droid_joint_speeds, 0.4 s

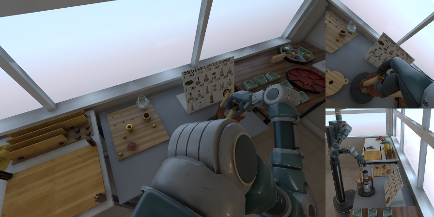R joints -46 7 93 109 69 -78 -32, -15 -583 298, -1 -1 -100, 78 -62 0, 27, tips 14 25 124, 24 67 125, 6 67 125, -10 41 59, -22 40 52. Torso joints 850. Base. Head -61 53. Camera 83 -70 844, 29 -53 -80, -88 -48 0

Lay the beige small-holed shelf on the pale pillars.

[-0.05, 0.04, 0.05, 0.04, 0.04, -0.06, 0.07, 0.73, 0.001, 0.003, 0.000, 0.000, -0.002, 0.000, 0.000, 0.000, 0.000, 0.000, -0.003, 0.011, 0.000, -0.003, 0.013, 0.000, 0.000, 0.000, 0.000, 0.00, 0.00]
